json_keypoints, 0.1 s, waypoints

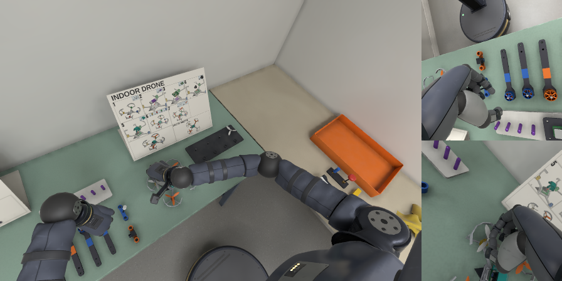R 612 91 27, 4 2 -100, 97 25 4, 0, tips 17 40 105, 19 51 106, 7 43 71, -10 40 63, -21 39 57. L 577 329 123, 56 12 -82, 72 42 55, 16, tips 15 -25 124, 15 -69 126, 7 -43 74, -10 -40 66, -21 -39 59. Base. Camera 303 214 845, 35 -44 -83, -61 -78 16
{"right": {"points": [607.5, 87.8, 146.7, 602.5, 88.1, 26.4, 621.9, 93.1, 27.2], "thumb": [16.7, 40.3, 104.8], "index": [19.4, 51.0, 106.2], "middle": [6.7, 43.3, 71.5], "ring": [-9.6, 40.5, 63.2], "little": [-20.8, 39.2, 57.1]}, "left": {"points": [509.6, 314.7, 221.7, 589.6, 336.3, 133.1, 563.8, 321.3, 113.4], "thumb": [14.9, -25.3, 123.8], "index": [15.4, -68.5, 125.8], "middle": [6.7, -43.5, 74.1], "ring": [-9.9, -40.1, 66.0], "little": [-21.0, -38.8, 59.3]}, "base": [0.0, 0.0, 0.000]}

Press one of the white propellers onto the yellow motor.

{"right": {"points": [607.0, 86.5, 135.2, 601.2, 86.2, 14.9, 620.6, 91.1, 15.6], "thumb": [18.9, 47.4, 101.7], "index": [21.3, 43.9, 103.2], "middle": [6.7, 43.3, 68.5], "ring": [-9.6, 40.5, 60.2], "little": [-20.3, 40.2, 55.0]}, "left": {"points": [510.9, 316.4, 220.2, 590.9, 337.0, 131.4, 564.8, 322.1, 111.7], "thumb": [14.1, -25.0, 123.9], "index": [15.3, -69.0, 124.9], "middle": [6.7, -42.6, 72.8], "ring": [-10.0, -41.5, 64.8], "little": [-20.7, -38.9, 59.3]}}
